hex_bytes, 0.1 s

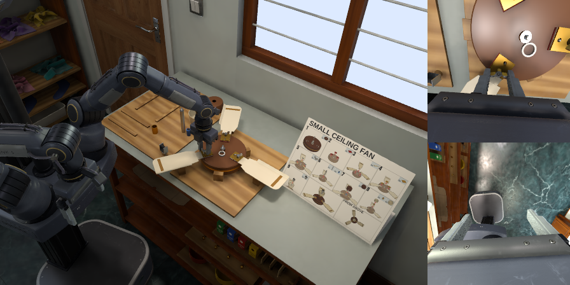R -346 801 602, 0 100 0, -39 0 -92, 110. L -47 1093 1094, 0 100 0, 77 0 -64, 32. Base. Camera 1201, -1 69 72, 100 1 0

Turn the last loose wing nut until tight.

8008008008008008000007FD7FD8017FF7FEACDFFC800800800
